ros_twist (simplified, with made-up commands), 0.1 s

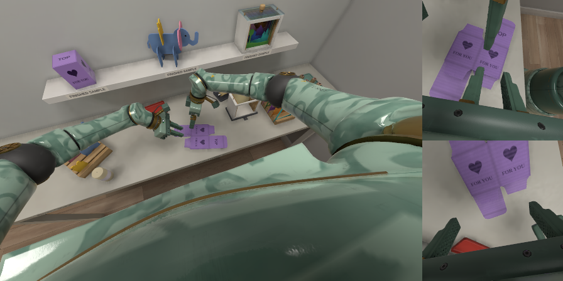R 508 -87 144, 2 25 -97, -91 41 9, 110. L 447 -4 145, -12 -64 -76, -98 18 1, 28. Camera 78 -22 720, 42 -16 -89, -35 -94 0

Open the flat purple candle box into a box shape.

right_twist: {linear: {x: -0.001, y: 0.000, z: -0.086}, angular: {x: 0.00, y: 0.00, z: 0.00}}
right_gripper: {position: 0.110}
left_twist: {linear: {x: 0.002, y: -0.003, z: -0.084}, angular: {x: 0.00, y: 0.00, z: 0.00}}
left_gripper: {position: 0.028}
